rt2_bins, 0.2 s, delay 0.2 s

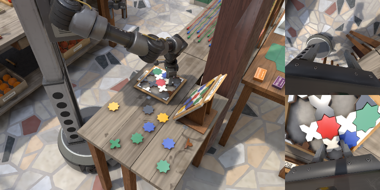R 551 -139 833, 0 0 -100, 2 100 0, 47. L 319 379 983, 0 0 -100, 95 -30 0, 80. Base. Camera 192 -1136 1879, 13 65 -75, 98 -19 0

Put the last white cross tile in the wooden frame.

0 128 128 128 128 128 128 111 128 128 128 128 128 128 70 128 128 128
